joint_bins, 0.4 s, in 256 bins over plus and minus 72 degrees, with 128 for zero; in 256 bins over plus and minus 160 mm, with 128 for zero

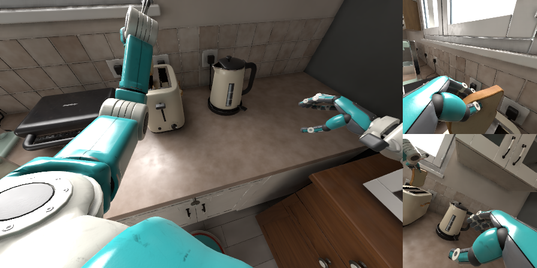R joints 115 56 -119 114 53 -2 76, 382 -45 262, 15 69 -71, 79 35 50, 45, tips 10 3 82, 14 58 83, 3 58 83, -8 59 80, -18 57 72. L joints 61 37 2 73 -23 -78 100, 433 464 319, 78 37 -50, 38 -92 -9, 2, tips 10 -23 82, 14 -36 83, 3 -35 83, -8 -30 80, -18 -31 72. Torso joints 486. Camera 95 39 453, 56 32 -76, 50 -87 0

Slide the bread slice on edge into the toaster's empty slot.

128 128 128 128 128 128 128 182 128 128 128 128 128 128 128 128 128 128 128 128 128 128 128 132 128 121 119 120 128 126 0 128 128 128 128 128 128 128 128 128 128 128 128 128 128 128 128
